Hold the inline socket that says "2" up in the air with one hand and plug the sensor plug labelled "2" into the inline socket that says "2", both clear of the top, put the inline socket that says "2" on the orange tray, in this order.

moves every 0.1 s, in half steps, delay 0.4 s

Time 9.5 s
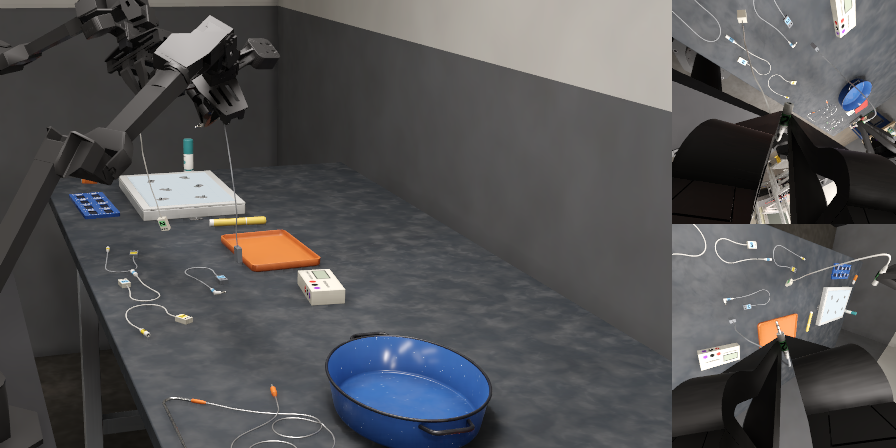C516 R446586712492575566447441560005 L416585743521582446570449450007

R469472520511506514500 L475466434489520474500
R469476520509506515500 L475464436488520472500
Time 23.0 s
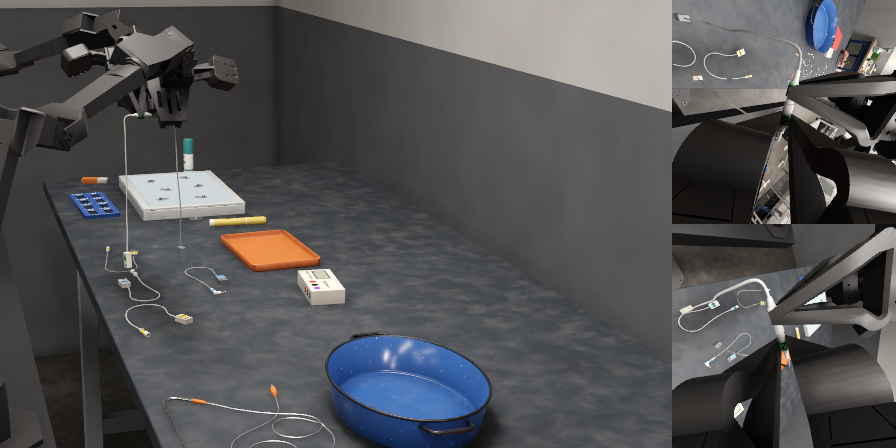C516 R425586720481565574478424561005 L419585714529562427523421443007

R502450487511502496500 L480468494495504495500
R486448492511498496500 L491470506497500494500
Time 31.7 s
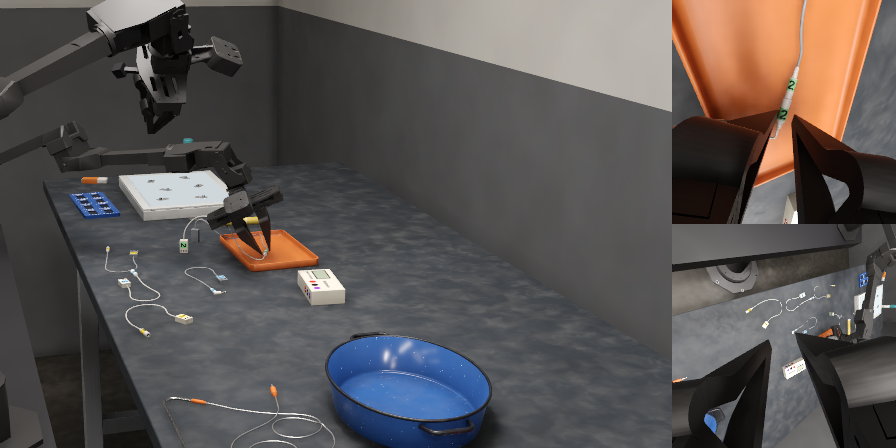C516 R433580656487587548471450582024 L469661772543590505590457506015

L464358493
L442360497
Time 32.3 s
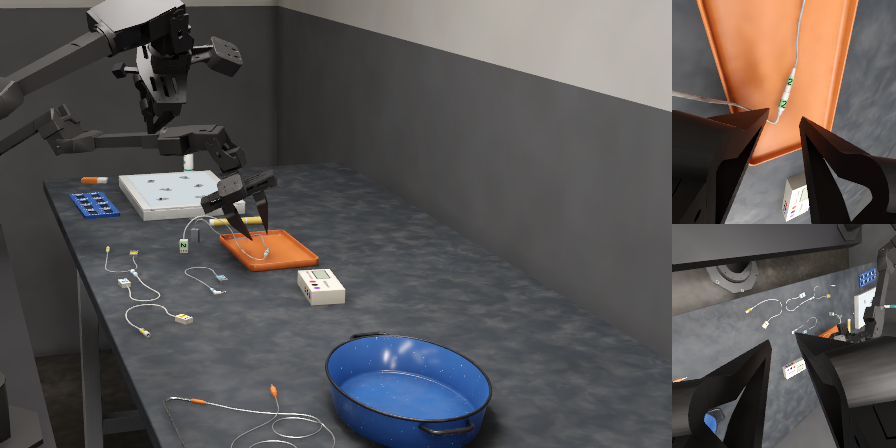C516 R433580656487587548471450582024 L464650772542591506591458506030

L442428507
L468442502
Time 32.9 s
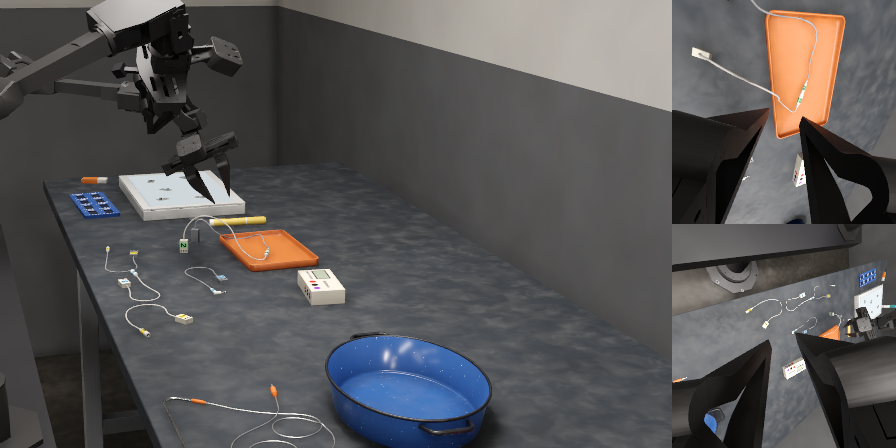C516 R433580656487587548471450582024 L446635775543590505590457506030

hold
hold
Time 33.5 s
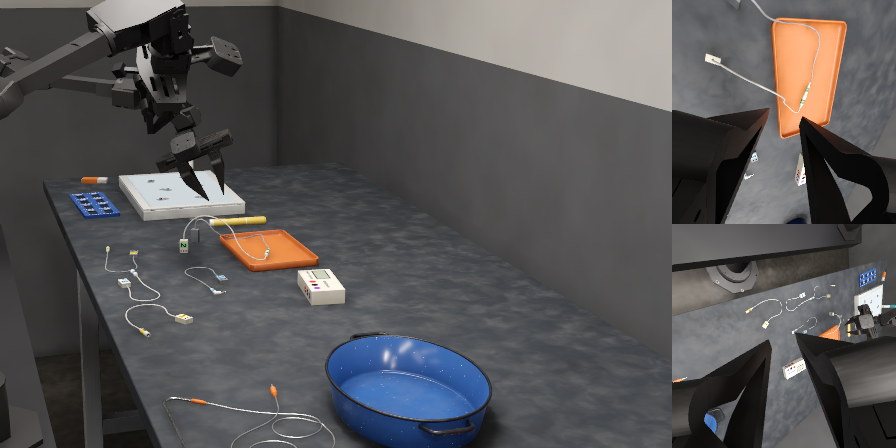C516 R433580656487587548471450582024 L444634775542591505590458506030

hold
hold
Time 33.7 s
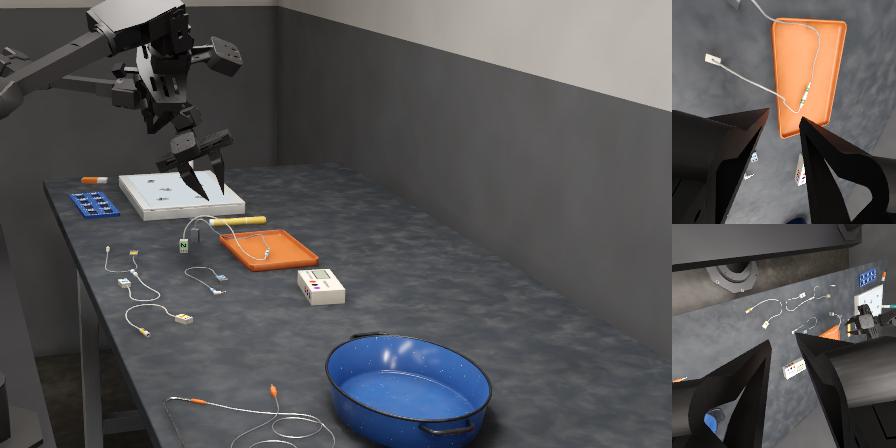C516 R433580656487587548471450582024 L444634775542591505590458506030

hold
hold
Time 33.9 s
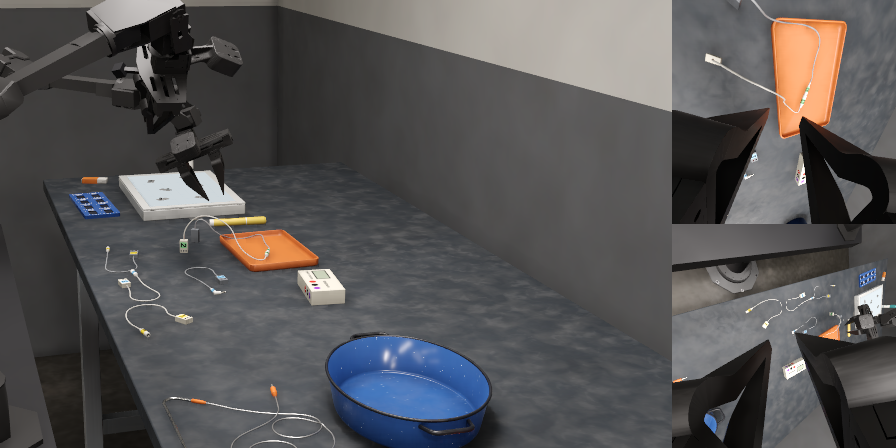C516 R433580656487587548471450582024 L444634775542591505590458506030

hold
hold
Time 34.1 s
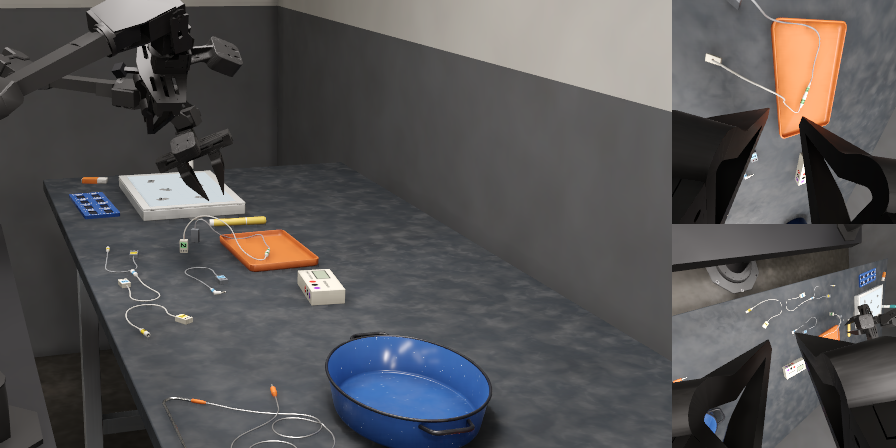C516 R433580656487587548471450582024 L444634775542591505590458506030

hold
hold
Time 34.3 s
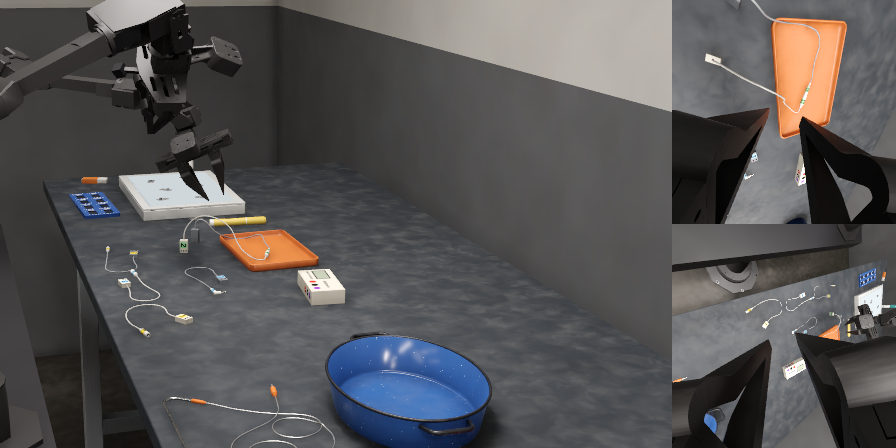C516 R433580656487587548471450582024 L444634775542591505590458506030

hold
hold
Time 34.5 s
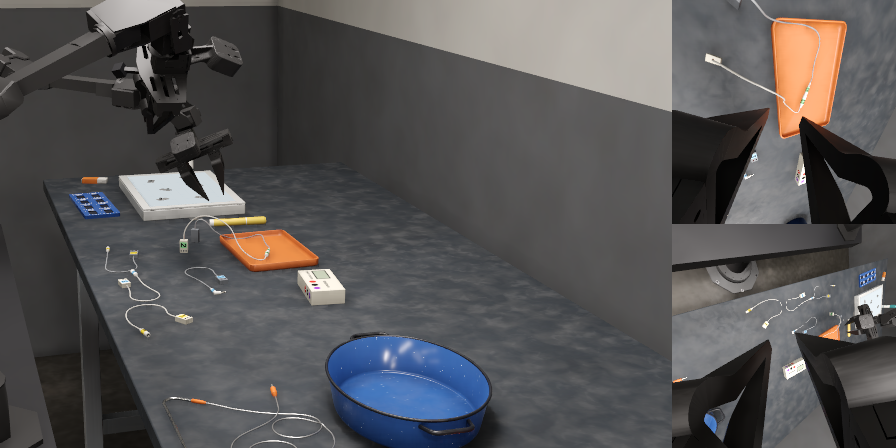C516 R433580656487587548471450582024 L444634775542591505590458506030

hold
hold
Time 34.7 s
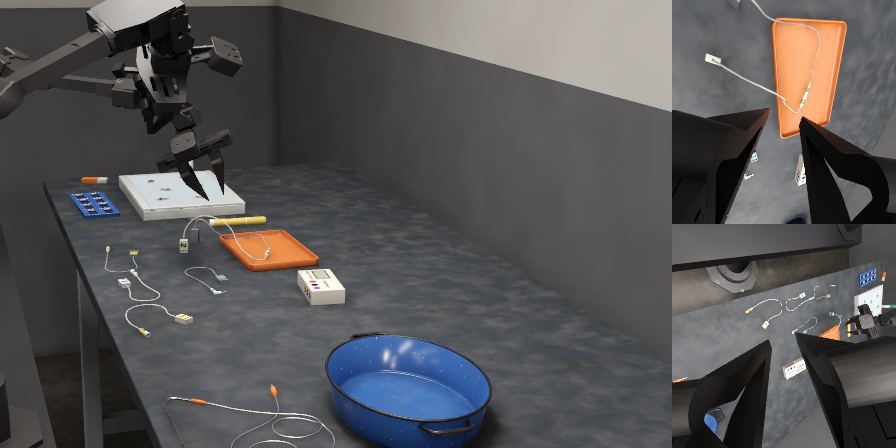C516 R433580656487587548471450582024 L444634775542591505590458506030

hold
hold
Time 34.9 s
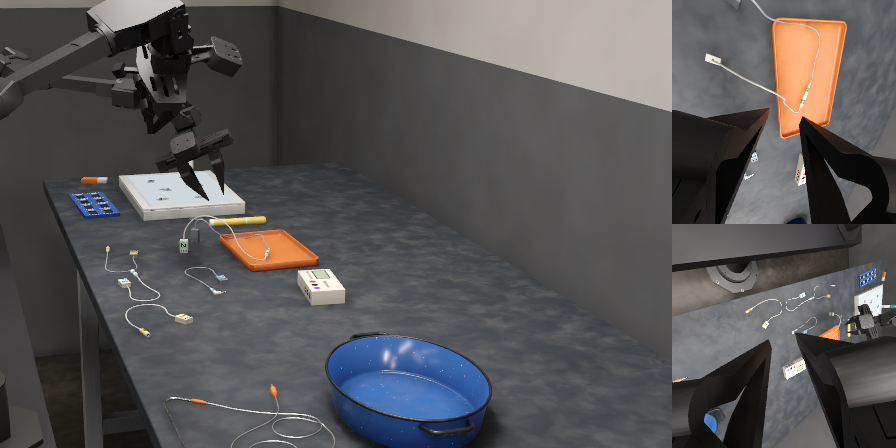C516 R433580656487587548471450582024 L444634775542591505590458506030

done
